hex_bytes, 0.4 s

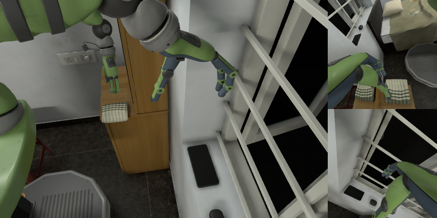R 40 341 339, 0 100 0, 99 0 15, 118, tips 15 -28 141, 23 110 144, 6 110 144. L -265 719 772, -22 97 12, -50 -22 84, 48, tips 15 -10 146, 24 -72 144, 6 -73 143. Camera 1620, -2 76 66, 100 3 0

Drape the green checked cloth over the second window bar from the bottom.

8008008008008008000008008008008008008008008008007BD804BBF9516CEB0497B800800800800800800800800800
